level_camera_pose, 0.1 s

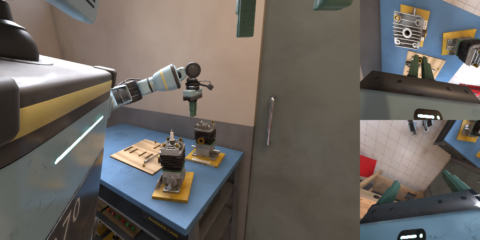R 96 -45 195, 0 100 0, -14 0 99, 110. L 56 230 840, -1 100 -1, -53 -1 -85, 9. Base. Camera 489, -1 30 96, 100 4 0
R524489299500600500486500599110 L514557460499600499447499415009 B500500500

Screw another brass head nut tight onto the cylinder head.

L519559462500600500464500407000
